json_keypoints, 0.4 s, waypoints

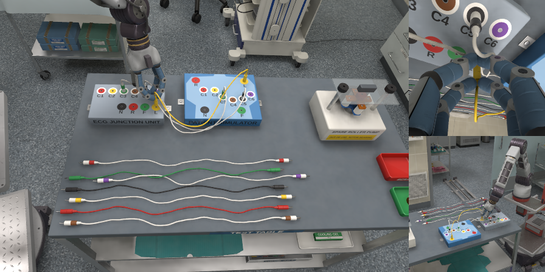R 814 26 86, 7 -35 -94, 98 20 0, 0, tips 18 -5 147, 18 6 147, -18 8 147, -18 -8 147. Base. Camera 705 -570 767, 25 49 -84, 93 -35 8
{"arm": {"points": [805.9, 67.7, 198.4, 804.3, 24.1, 86.2, 823.9, 28.0, 86.2], "thumb": [18.4, -4.8, 146.6], "index": [18.4, 6.1, 146.7], "middle": [-18.4, 8.4, 147.0], "ring": [-18.4, -8.0, 147.0]}, "base": [0.0, 0.0, 0.000]}

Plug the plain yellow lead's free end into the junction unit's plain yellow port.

{"arm": {"points": [805.6, 68.4, 193.4, 804.4, 23.2, 81.8, 824.0, 27.1, 81.8], "thumb": [18.4, 4.9, 141.9], "index": [18.4, -8.4, 139.8], "middle": [-18.4, -7.4, 139.6], "ring": [-18.4, 8.1, 139.5]}, "base": [-0.2, -0.6, 0.000]}
